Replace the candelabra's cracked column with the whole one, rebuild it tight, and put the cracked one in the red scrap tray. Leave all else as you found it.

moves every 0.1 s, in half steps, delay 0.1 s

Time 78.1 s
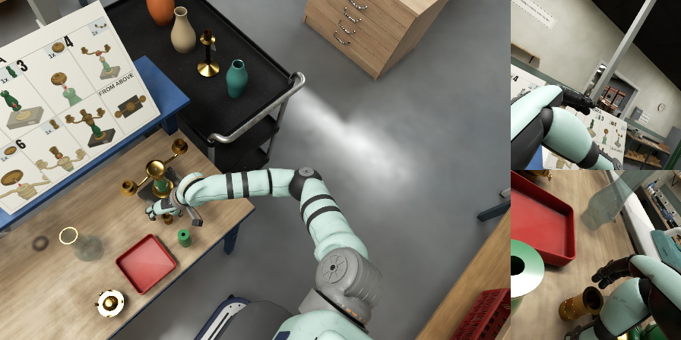C565 R461763325500600500400500491066t513500605i520578605m506579605e557709333 L414632235562506578574527439081t513510603i518411604m503411605e427687139

R503430509492526505500
R504436512491532506500
R503444514491534506500
R503448514490534505500
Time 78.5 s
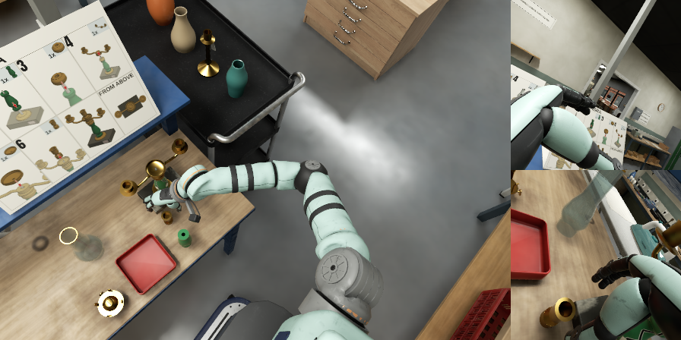C565 R461749327497600496400497508066t513500605i520578605m506579605e559704336 L414632235562506578574527439081t513510603i518411604m503411605e427687139

R503448514490536505500
R503448514491536506500
R503446514491534506500
R503446514490534505500
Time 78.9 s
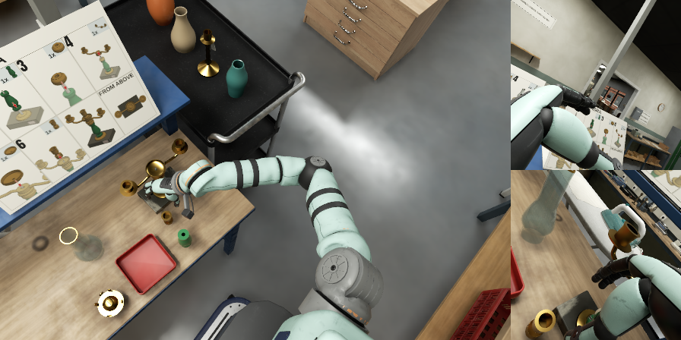C565 R461738330490599490407494535066t513500605i520578605m506579605e561701337 L414632235562506578574527439081t513510603i518411604m503411605e427687139

R503448514490536505500
R503452517491536506500
R503456521491534506500
R501460527491534506500
